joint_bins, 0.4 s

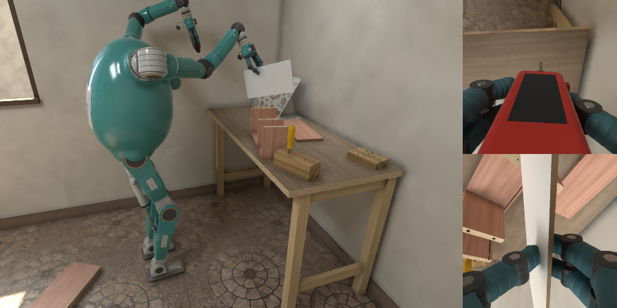R joints 91 -16 24 57 -50 -115 -19, 599 -79 1111, 31 -42 -85, 92 37 15, 0, tips 0 -6 144, 12 7 146, -12 7 146. L joints 131 94 -92 106 -71 94 115, 422 352 1230, 31 3 -95, 21 97 10, 35, tips 0 25 144, 12 -26 146, -12 -26 146. Torso joints 484. Base. Camera -219 -1380 1325, 42 81 -41, 89 -45 1

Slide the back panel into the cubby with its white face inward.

138 158 159 105 137 133 176 0 128 128 128 128 128 128 128 128 128 128 128 128 128 128 128 128 40 128 128 128 128 128 128 128 128 128 128 128 128 128
